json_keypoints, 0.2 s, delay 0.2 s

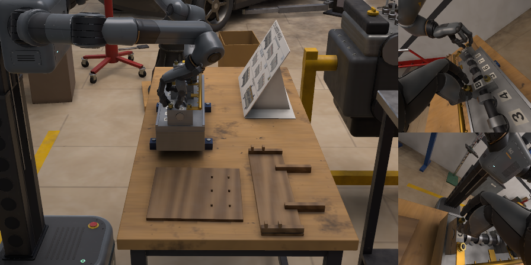R 524 -269 188, -7 3 -100, -93 35 8, 20, tips 17 28 124, 25 66 125, 6 65 125, -13 40 67. L 579 -58 191, 0 -7 -100, -9 99 -7, 21, tips 17 -28 124, 25 -65 124, 6 -65 125, -13 -40 66. Base. Camera 616 -1826 865, 0 89 -45, 100 1 0
{"right": {"points": [532.9, -272.7, 307.4, 542.8, -276.4, 186.2, 505.2, -262.4, 189.4], "thumb": [17.0, 28.2, 123.9], "index": [25.2, 65.5, 124.9], "middle": [5.6, 64.6, 124.7], "ring": [-13.1, 40.2, 66.8]}, "left": {"points": [578.7, -49.4, 310.3, 576.7, -37.8, 189.1, 580.5, -78.0, 192.0], "thumb": [17.4, -28.4, 123.9], "index": [25.2, -65.5, 124.4], "middle": [5.6, -65.3, 124.7], "ring": [-13.1, -40.2, 66.5]}, "base": [0.0, 0.0, 0.000]}

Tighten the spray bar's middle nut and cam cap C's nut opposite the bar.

{"right": {"points": [531.8, -274.5, 307.5, 542.1, -277.7, 186.3, 504.2, -264.1, 189.4], "thumb": [16.9, 28.2, 124.1], "index": [25.3, 65.4, 124.9], "middle": [5.6, 64.7, 124.8], "ring": [-13.1, 40.2, 66.9]}, "left": {"points": [577.4, -51.6, 310.7, 576.0, -39.6, 189.6, 579.7, -79.8, 192.3], "thumb": [17.2, -28.1, 123.9], "index": [25.3, -65.3, 124.4], "middle": [5.6, -65.3, 124.8], "ring": [-13.4, -41.0, 65.7]}, "base": [-0.1, 0.0, -0.001]}
